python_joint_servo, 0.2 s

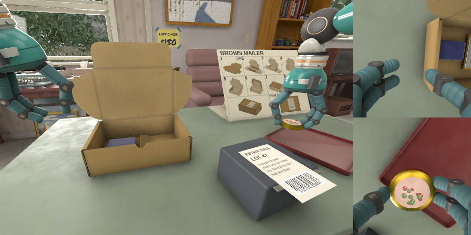R joints 75 86 -69 90 -86 74 -40, 489 -445 71, -1 -1 -100, -48 -88 1, 51, tips 0 -35 145, 12 33 146, -12 33 147. L joints 96 63 -74 100 -92 71 -31, 548 153 141, 18 -17 -97, -2 -99 16, 32, tips 0 25 145, 12 -24 146, -12 -24 147. Torso joints 436. Base. Camera 193 -24 249, 89 -24 -39, -26 -97 0
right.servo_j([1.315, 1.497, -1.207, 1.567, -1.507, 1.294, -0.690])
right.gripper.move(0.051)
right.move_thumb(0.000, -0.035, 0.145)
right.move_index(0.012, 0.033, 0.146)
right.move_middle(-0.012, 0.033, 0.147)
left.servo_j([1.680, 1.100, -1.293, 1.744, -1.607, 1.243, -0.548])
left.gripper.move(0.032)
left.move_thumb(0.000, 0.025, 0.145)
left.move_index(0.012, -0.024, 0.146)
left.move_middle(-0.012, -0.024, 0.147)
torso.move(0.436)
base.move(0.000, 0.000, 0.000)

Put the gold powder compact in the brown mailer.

right.servo_j([1.332, 1.510, -1.195, 1.574, -1.494, 1.324, -0.691])
right.gripper.move(0.036)
right.move_thumb(0.000, -0.019, 0.142)
right.move_index(0.012, 0.021, 0.144)
right.move_middle(-0.012, 0.020, 0.144)
left.move_thumb(0.000, 0.025, 0.146)
